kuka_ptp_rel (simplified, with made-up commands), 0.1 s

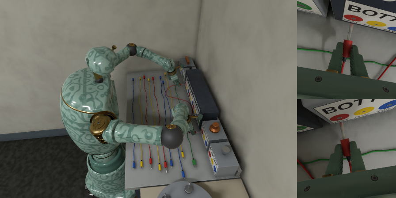R joints 117 34 -123 107 -131 72 -110, 571 -184 51, 39 -7 -92, -17 -99 0, 15. L joints 105 45 -107 87 95 -65 56, 645 270 52, 39 -6 -92, -16 -99 0, 15. Torso joints 239. Base. Camera 217 -813 989, 12 72 -68, 97 -23 -7

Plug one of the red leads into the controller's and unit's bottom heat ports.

R: PTP_REL {A1 -0.22, A2 -0.25, A3 0.13, A4 -1.00, A5 0.45, A6 -0.29, A7 -0.65}
R: GRIP(0.2)
L: PTP_REL {A1 -0.21, A2 -0.64, A3 0.20, A4 -1.09, A5 0.31, A6 0.05, A7 -0.54}
L: GRIP(0.3)
